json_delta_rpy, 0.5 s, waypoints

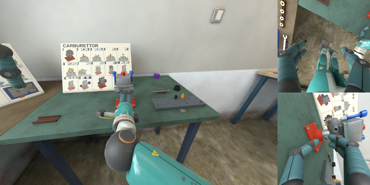R 541 -1 52, 98 -1 -18, 17 -23 96, 24, tips 0 -21 146, 12 21 147, -12 20 147. L 369 239 221, 1 -1 -100, 35 -94 1, 95, tips 0 56 146, 12 -55 147, -12 -56 147. Base. Head -9 29. Camera 198 -14 284, 87 -13 -48, -15 -99 0

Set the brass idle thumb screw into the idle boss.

{"right": {"position": {"x": 0.2, "y": -2.6, "z": 0.5}, "rotation": {"roll": -65.0, "pitch": 8.5, "yaw": 9.3}, "grip": 0.18, "thumb": {"thumb_x": 0.0, "thumb_y": -0.1, "thumb_z": 0.0}, "index": {"index_x": 0.0, "index_y": -0.8, "index_z": -0.1}, "middle": {"middle_x": 0.0, "middle_y": -0.6, "middle_z": 0.0}}, "left": {"position": {"x": 0.0, "y": -0.1, "z": -0.6}, "thumb": {"thumb_x": 0.0, "thumb_y": 0.1, "thumb_z": 0.0}, "index": {"index_x": 0.0, "index_y": 0.2, "index_z": 0.1}, "middle": {"middle_x": 0.0, "middle_y": -0.3, "middle_z": -0.1}}, "base": {"forward": -0.2, "left": 0.0, "turn_left": 0.0}, "head": {"pan": 0.1, "tilt": 0.0}}
